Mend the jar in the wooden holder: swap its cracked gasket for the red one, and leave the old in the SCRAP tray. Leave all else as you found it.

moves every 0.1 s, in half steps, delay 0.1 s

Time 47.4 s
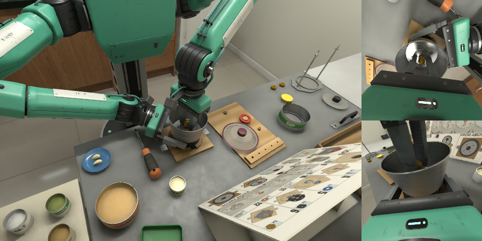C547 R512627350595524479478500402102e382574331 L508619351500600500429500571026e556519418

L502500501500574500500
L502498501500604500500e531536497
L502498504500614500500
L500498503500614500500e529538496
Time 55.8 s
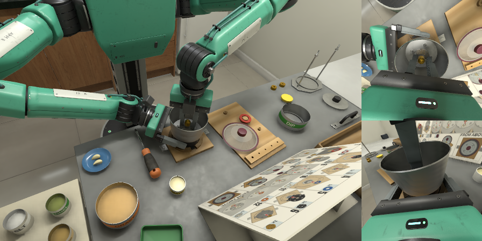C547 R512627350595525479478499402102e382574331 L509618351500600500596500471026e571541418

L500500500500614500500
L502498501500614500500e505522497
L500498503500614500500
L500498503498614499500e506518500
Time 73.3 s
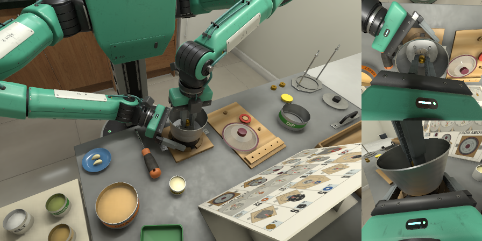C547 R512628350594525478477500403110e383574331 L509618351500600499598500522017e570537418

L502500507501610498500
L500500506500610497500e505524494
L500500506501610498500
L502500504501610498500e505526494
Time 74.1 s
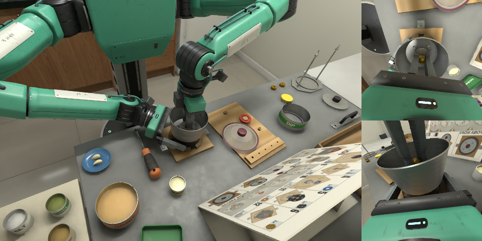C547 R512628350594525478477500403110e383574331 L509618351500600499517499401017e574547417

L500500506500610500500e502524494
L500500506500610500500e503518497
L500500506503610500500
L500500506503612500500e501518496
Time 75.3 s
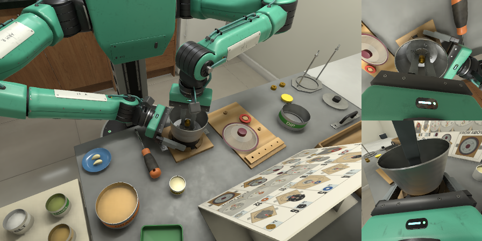C547 R512628350594525478477500403110e383574331 L509618351500600500401500516017e576555417

L502504504500500500509
hold
hold
L499496502500476500500e496490499
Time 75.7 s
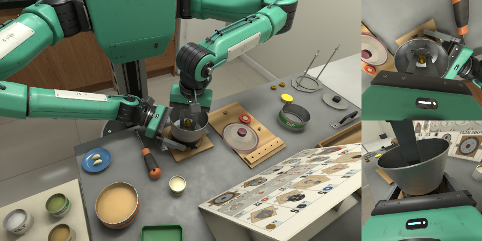C547 R512628350594525478477500403110e383574331 L509619352500600500401500516026e576556417

L499498502500436500500
L499498502500406500500
L499498502500396500500e496486499
L500496503500394500500
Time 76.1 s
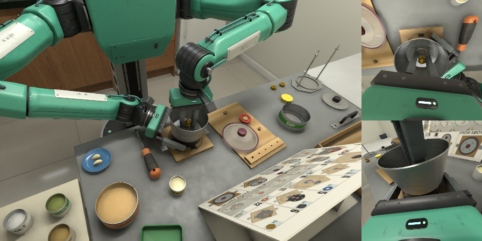C547 R512628350594525478477500403110e383574331 L509618352500600500405500468026e575554417

L500496503500392500500
L499498502500394500500e496488499
L499498502500394500500
L500498503500394500500e494482500
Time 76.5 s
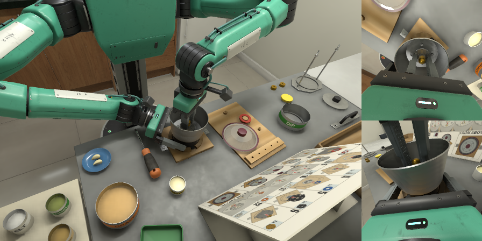C547 R512628350594525478477500403110e383574331 L509618351500600500455500411026e574551417

L500498503500392500500
L499496502500394500500e493484499
L500498503500394500500
L500498503500394500500e492480501
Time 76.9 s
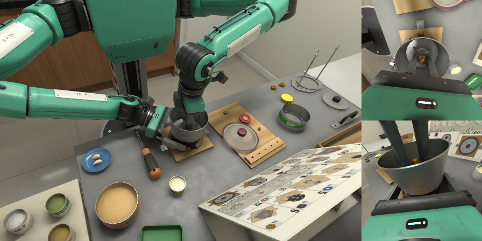C547 R512628350594525478477500403110e383574331 L509618352500600500522500403026e573547417

L500498503500394500500
L500496500500394500500e490478499
L499498502500394500500
L500498503500394500500e490480499
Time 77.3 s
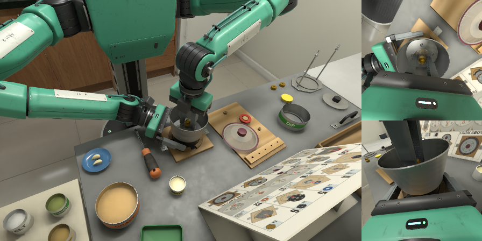C547 R512628350594525478477500403110e383574331 L509618351500600500589500455026e572542418

L500498503500394500500
L499496502500394500500e487478500
L499496502500394500500
L500498503500394500500e484474500
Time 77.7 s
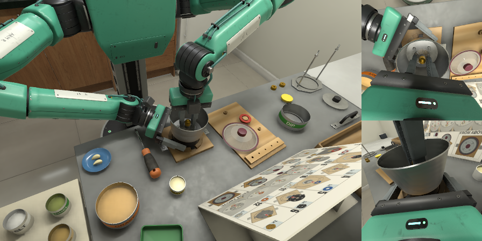C547 R512628350594525478477500403110e383574331 L509618351500600500598500521026e569537418

L500498503499394502500
L500498503498392499500e482472500
L499498502500392500500
L499496502500394500500e477472499
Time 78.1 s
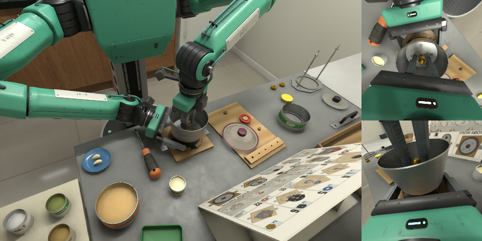C547 R512628350594525478477500403110e383574331 L509618352500600500546500589026e566531418

L500496503500394500500
L500498503500418500500e479476500
L500498503500458500500
hold
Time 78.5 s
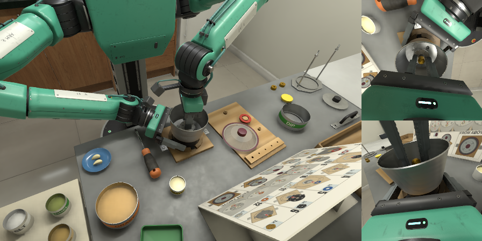C547 R512628350594525478477500403110e383574331 L509618351500600500483500599026e562525419

hold
L500500503
L500500503499502502493
hold
L500498503500500500500
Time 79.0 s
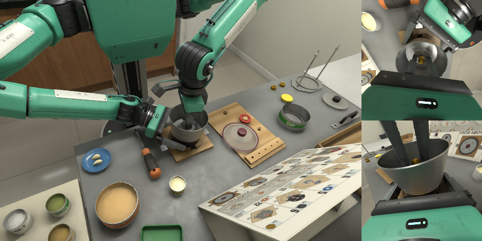C547 R512628350594525478477500403110e383574331 L509618351500600500481500598026e561524419

L500498503500500500493
hold
hold
L500500503
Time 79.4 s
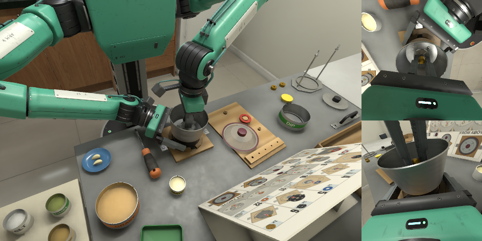C547 R512628350594525478477500403110e383574331 L509618351500600500482500598018e561524419

L500502503
L500504503500522500500
L500504503498564499500
L500504503500596500500e519534493
L500504503500606500500
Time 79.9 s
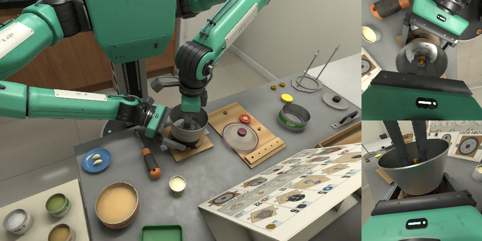C547 R512628350594525478477500403110e383574331 L509618351500600499511501599018e563526419

L500504503500606500500
L500504503500608500500e516536493
L502504501500608500500
L499504502501608498500
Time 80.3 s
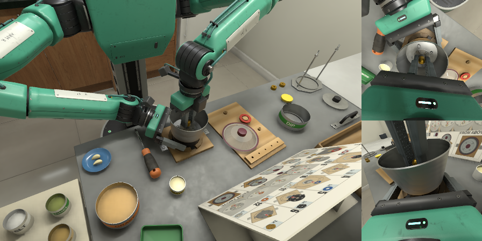C547 R512628350594525478477500403110e383574331 L509618352500600499578501563018e567533418

L500504500501608498500e511532493
L500504500500608500500
L502504501499608502500e511528496
L502504501499608502500
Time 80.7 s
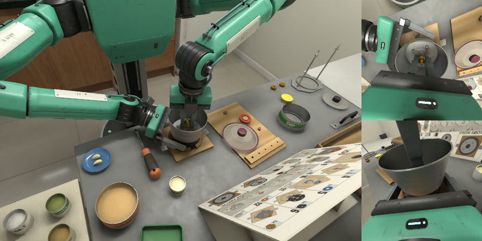C547 R512628350594525478477500403110e383574331 L508618352500600500600500491018e570539418

L499504502500608500500
L499504502500608500500e505526494
L499504502500608500500
L499504502500608500500
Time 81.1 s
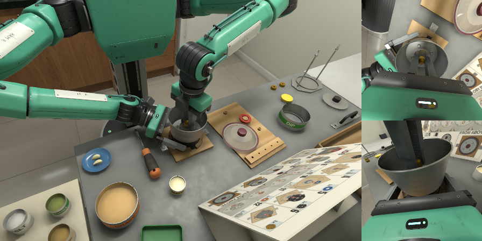C547 R512628350594525478477500403110e383574331 L509618351500600500564500423018e572543418

L497504503500608500500e505528494
L499504504500608500500
L499504504500608500500e505522497
L499504504502608501500
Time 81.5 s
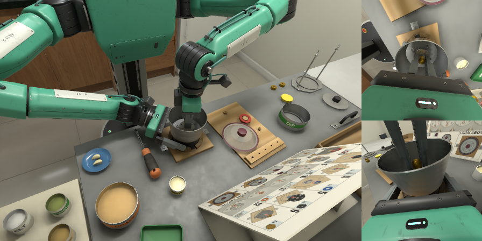C547 R512628350594525478477500403110e383574331 L509618351500600500492500400018e574548417

L499504504502608501500e503520497
L499504504500608500500
L499504504500608500500e501518496
L499504504501608498500
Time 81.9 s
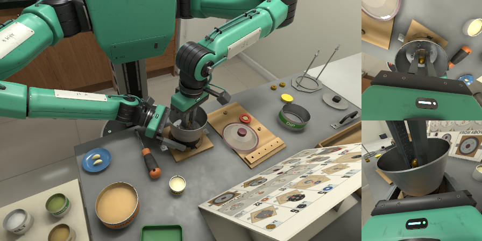C547 R512628350594525478477500403110e383574331 L509618351500600499424500435018e575551417

L499504504501608498500
L499504504502608501500e500520494
L499504504502586501500
L499504504500544500500
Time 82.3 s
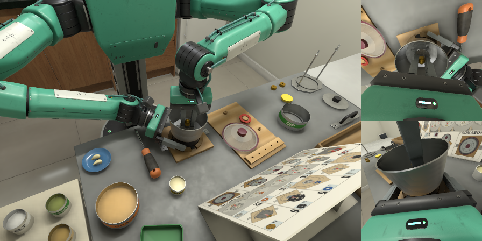C547 R512628350594525478477500403110e383574331 L509618351500600500400500505018e575554417

hold
hold
L500504503502500501510
L500504503502500501508
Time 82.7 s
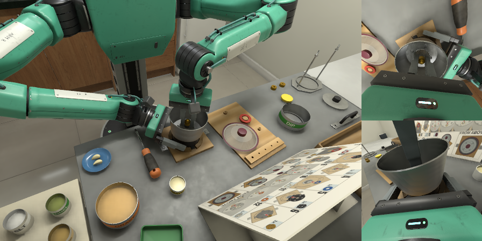C547 R512628350594525478477500403110e383574331 L509618351500600500401500516018e575555417

hold
hold
L500496503498494499500
L500496503498458499500
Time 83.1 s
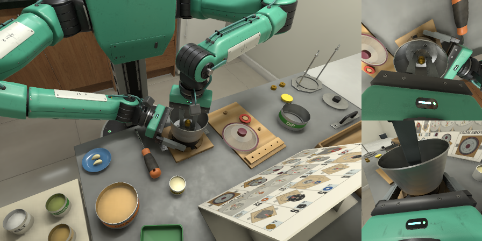C547 R512628350594525478477500403110e383574331 L509619351500600500401500516026e576556417

L500498503500418500500e494488498
L499498502500396500500
L499498502500394500500
L500498503500394500500e496488499
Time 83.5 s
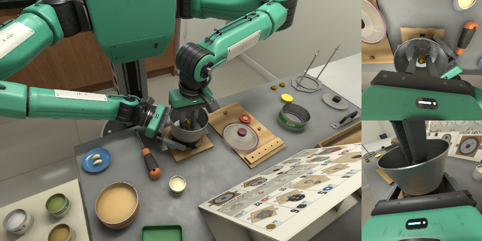C547 R512628350594525478477500403110e383574331 L508618351500600500409500458026e575553417

L500498503500394500500
L499496502500394500500e493482499
L500498503500394500500
L500498503500392500500e494484500
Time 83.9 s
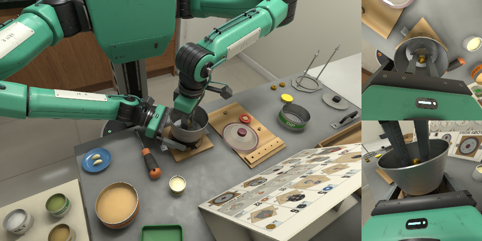C547 R512628350594525478477500403110e383574331 L509618351500600500464500407026e574550417

L500498503500392500500
L500498503500394500500e493482499
L500496503500394500500
L499498502500394500500e493484499
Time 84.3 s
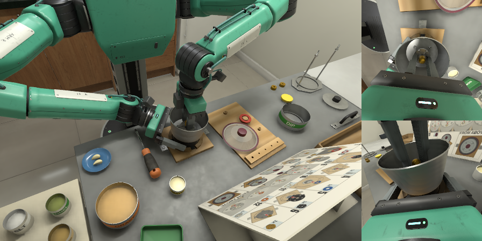C547 R512628350594525478477500403110e383574331 L509618351500600500541500409026e573546417

L499498502500394500500
L502498501500394500500e492480501
L500498503500394500500
L500496503500394500500e489476501
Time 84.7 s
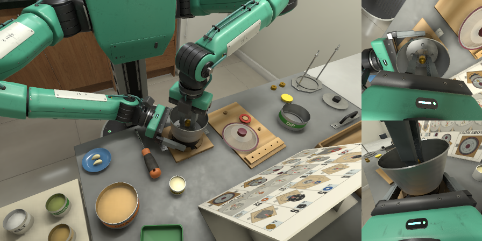C547 R512628350594525478477500403110e383574331 L509618351500600500593500464026e572542417

L499498502499394502500
L500498503500394500500e487476500
L500498503500394500500
L500496503500394500500e484474500
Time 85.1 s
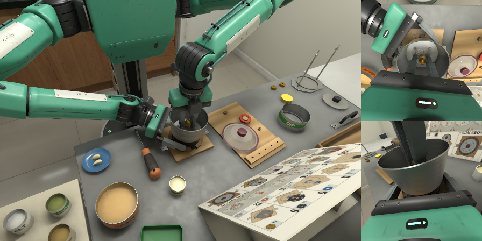C547 R512628350594525478477500403110e383574331 L508618351500600500595500530026e569537418

L499498502500394500500
L499498502500394500500e482474500
L500498503500394500500
L500496503500394500500e479472500
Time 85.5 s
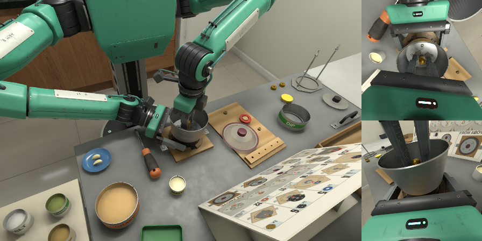C547 R512628350594525478477500403110e383574331 L508618351500600500538500593026e566531418

L500496503500402500500
L499498502498438499500
L500500503498476499500
L502498501
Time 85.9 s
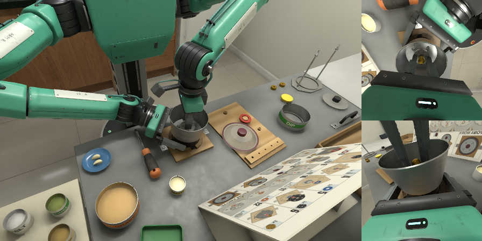C547 R512628350594525478477500403110e383574331 L508618351500600500483500599026e562525419

hold
hold
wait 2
L502500504500500500493
hold
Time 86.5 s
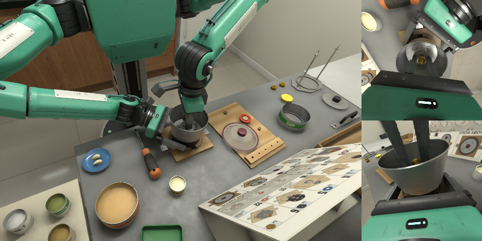C547 R512628350594525478477500403110e383574331 L509618351501600500481500598026e562525419

L502498501499500502493
L500498503
L500498503500500500500
L499502502
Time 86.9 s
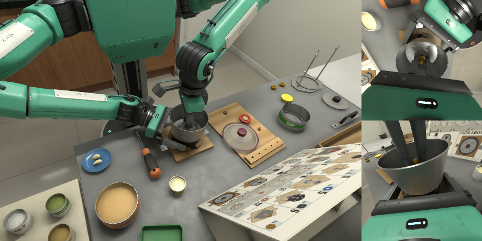C547 R512628350594525478477500403110e383574331 L509618351500600500481500598017e562525419

L497504500500508500493
L499506502500544500504e505516494
L499506502500582500500
L499506502500602500500
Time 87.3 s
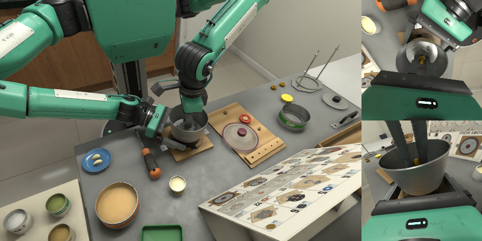C547 R512628350594525478477500403110e383574331 L509618351501600500494500600017e562526419

L500506503502608501500e522538495
L500506503500608500500
L500506503500608500500
L500506503500608500500e515534494
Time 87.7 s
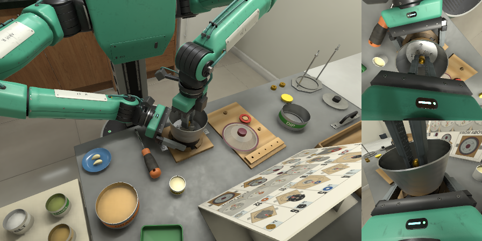C547 R512628350594525478477500403110e383574331 L509618351500600500556500583017e567532418

L500506503500606500500
L499506502500606500500
L499506502500608500500e511532493
L500506503500608500500
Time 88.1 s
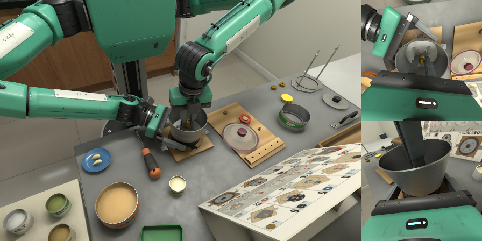C547 R512628350594525478477500403110e383574331 L508618351500600500599500510017e570539418

L500506503500608500500e507526495
L499506502500608500500
L499506502500608500500
L500506503500608500500e505528494
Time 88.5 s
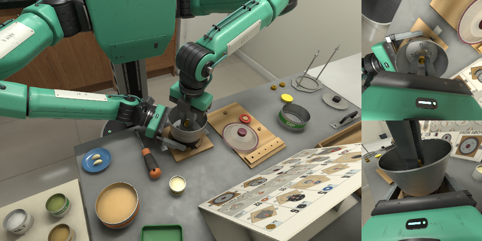C547 R512628350594525478477500403110e383574331 L509618351500600500578500437017e572543418

L500506503500608500500
L499506504501608498500e505522497
L499506504501608498500
L499506504500608500500e502524494
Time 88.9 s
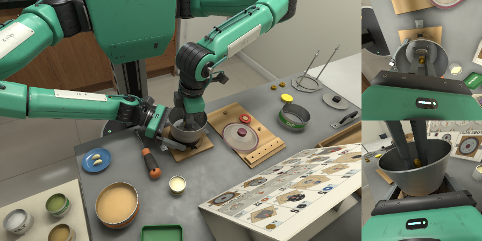C547 R512628350594525478477500403110e383574331 L509618351500600500511500401017e573547417

L499506504500608500500
L499506504500608500500e502524494
L499506504501610498500
L499506504503608500500e501520496
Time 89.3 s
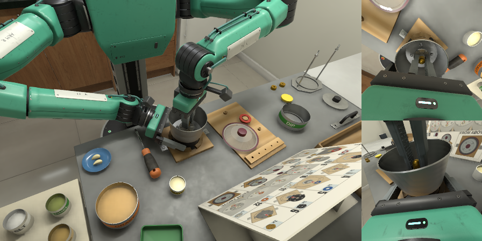C547 R512628350594525478477500403110e383574331 L509618351500600499447500416017e574551417

L499506504502608501500
L499506504500608500500e501520496
L500506506500600500500
L500506506501566498500
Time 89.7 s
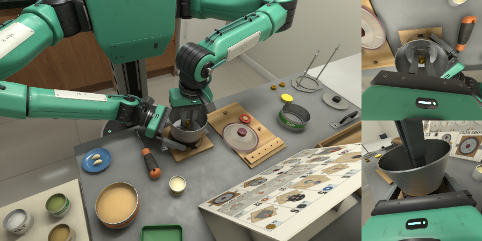C547 R512628350594525478477500403110e383574331 L509618351500600500401500487017e575555416

hold
L499504504
hold
L499504504500500500510
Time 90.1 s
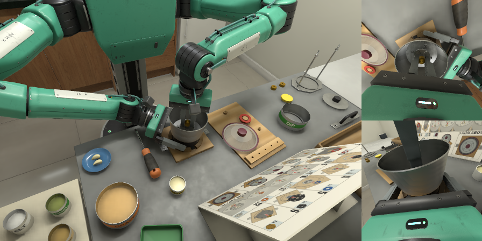C547 R512628350594525478477500403110e383574331 L509618351500600500401500516017e575556416

L499504504500500500509
hold
hold
L500498503500494500500
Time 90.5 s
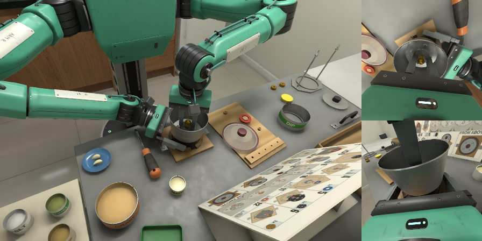C547 R512628350594525478477500403110e383574331 L508619351500600500401500516027e575556416

L500498503500458500500e497490500
L502498501500418500500
L499498502500398500500
L499498502500394500500e496488499
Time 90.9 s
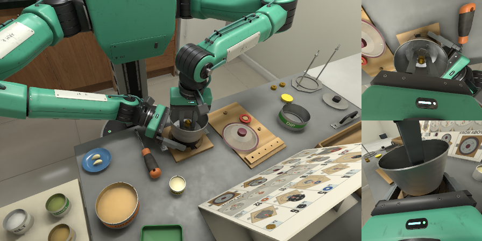C547 R512628350594525478477500403110e383574331 L509619351500600500400500495026e575554417

L500498503500394500500
L500496503500394500500e496482502
L500498503500394500500
L500498503500394500500
